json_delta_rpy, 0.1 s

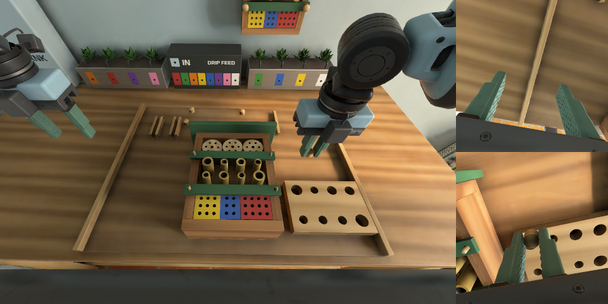R 442 -181 117, 0 0 -100, -1 -100 0, 17. L 455 319 165, 1 -1 -100, -1 -100 1, 61. Base. Head 0 53. Camera 197 0 436, 60 0 -80, 0 -100 0

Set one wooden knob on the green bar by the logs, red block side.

{"right": {"position": {"x": -0.2, "y": 19.1, "z": 5.2}, "grip": 0.00}}
